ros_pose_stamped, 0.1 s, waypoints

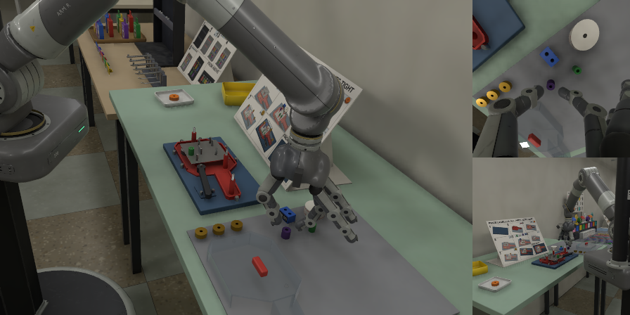R 683 -78 914, 0 0 -100, 99 -11 0, 26, tips 0 -26 176, 30 125 157, 0 24 178, -30 124 158. Base. Camera 607 -769 1450, -6 86 -51, 99 12 9
pose: {position: {x: 0.6827, y: -0.0779, z: 0.9140}, orientation: {x: -0.744, y: -0.669, z: 0.001, w: 0.000}}
gripper: {position: 0.0264}
thumb: {thumb_x: 0.0000, thumb_y: -0.0262, thumb_z: 0.1761}
index: {index_x: 0.0303, index_y: 0.1245, index_z: 0.1568}
middle: {middle_x: 0.0000, middle_y: 0.0235, middle_z: 0.1780}
ring: {ring_x: -0.0303, ring_y: 0.1240, ring_z: 0.1576}
base: {forward: 0.0000, left: 0.0000, turn_left: 0.000}

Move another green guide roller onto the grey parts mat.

pose: {position: {x: 0.6827, y: -0.0779, z: 0.9305}, orientation: {x: -0.744, y: -0.669, z: 0.001, w: 0.000}}
gripper: {position: 0.0190}
thumb: {thumb_x: 0.0000, thumb_y: -0.0237, thumb_z: 0.1756}
index: {index_x: 0.0303, index_y: 0.1249, index_z: 0.1575}
middle: {middle_x: 0.0000, middle_y: 0.0200, middle_z: 0.1775}
ring: {ring_x: -0.0303, ring_y: 0.1242, ring_z: 0.1574}
base: {forward: 0.0000, left: 0.0000, turn_left: 0.001}
